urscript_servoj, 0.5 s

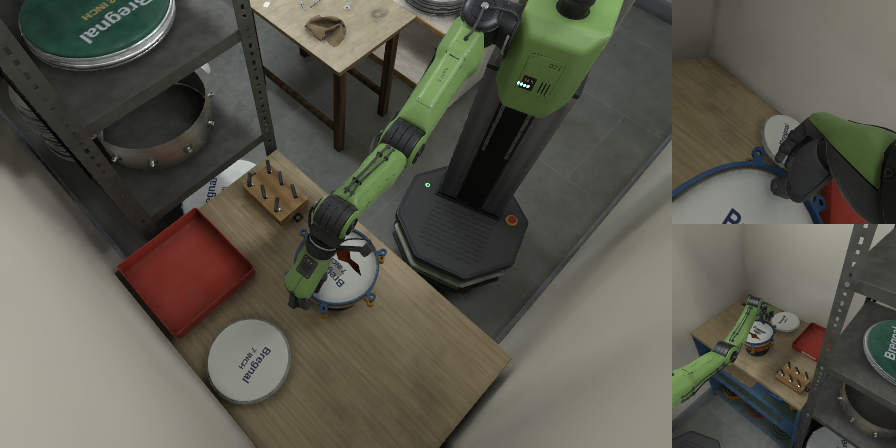R joints 64 8 48 -75 6, 763 -250 146, 0 0 -100, 98 -20 0, 21, tips 15 28 124, 24 64 126, 6 64 125, -10 40 66. Torso joints 640. Base. Camera 1024 -56 1116, -41 -21 -89, -46 89 0
servoj([1.1142, 0.1358, 0.8393, -1.3127, 0.1033])
rq_move(200)
set_thumb([0.015, 0.028, 0.124])
set_index([0.024, 0.064, 0.126])
set_middle([0.006, 0.064, 0.125])
set_ring([-0.010, 0.040, 0.066])
set_torso([0.640])
set_base([0.000, 0.000, 0.0000])

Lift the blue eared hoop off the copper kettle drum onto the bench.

servoj([1.1141, 0.1370, 0.8326, -1.3068, 0.1027])
rq_move(250)
set_thumb([0.015, 0.037, 0.124])
set_index([0.024, 0.052, 0.125])
set_middle([0.006, 0.054, 0.125])
set_ring([-0.010, 0.040, 0.065])
set_base([0.000, 0.000, 0.0002])
